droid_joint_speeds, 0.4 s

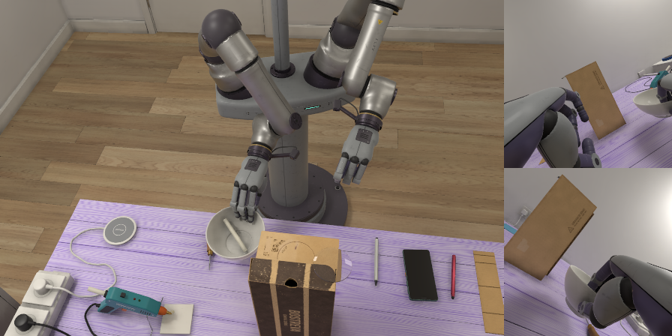R joints -23 50 111 55 -71 -34, 600 -159 99, 54 -24 -81, 73 -34 59, 0, tips 19 43 135, 23 58 138, 5 57 136, -13 60 133. L joints -15 31 119 -8 -29 -4, 601 70 188, 39 -36 -85, -82 28 -50, 9, tips 17 -29 113, 25 -73 114, 5 -36 99, -11 -30 88. Camera 1283 -113 1095, -65 -2 -76, 8 99 -9

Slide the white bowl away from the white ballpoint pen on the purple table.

[0.47, -0.28, 0.35, -0.50, 0.06, 0.16, 1.00, -0.003, -0.003, 0.001, -0.003, -0.004, -0.003, 0.000, 0.000, 0.000, 0.000, -0.003, -0.001, 0.00, 0.00, 0.00, 0.00, 0.00, 0.00, 0.91, 0.000, 0.000, 0.000, 0.000, 0.000, 0.000, 0.000, 0.000, 0.000, 0.000, 0.000, 0.000]
